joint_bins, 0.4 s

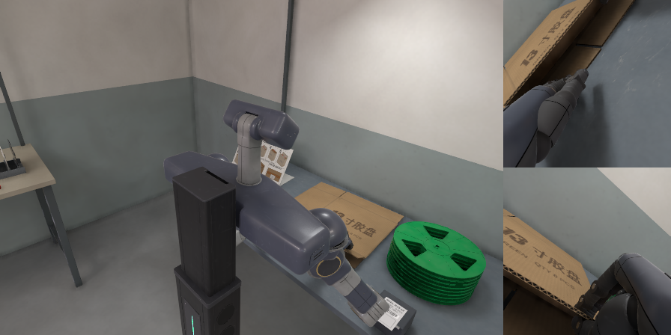R joints 27 38 -100 76 -46 -60 102, 584 -35 52, 65 0 -76, 76 0 65, 0, tips 16 30 123, 21 43 123, 5 45 124, -12 47 121, -28 49 109. L joints -5 -4 11 95 26 -54 -39, 459 169 -22, 12 -4 -99, -90 42 -12, 29, tips 56 -104 74, 27 -142 99, 4 -153 102, -18 -145 97, -39 -121 88. Torso joints 524. Base. Camera -466 -520 996, 62 63 -46, 72 -69 2

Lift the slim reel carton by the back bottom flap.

133 135 132 143 143 131 110 0 128 128 128 128 128 128 128 128 128 128 128 128 128 128 128 128 128 128 128 128 128 128 39 128 128 128 128 127 128 128 128 128 128 128 128 128 128 128 128 128 128 128
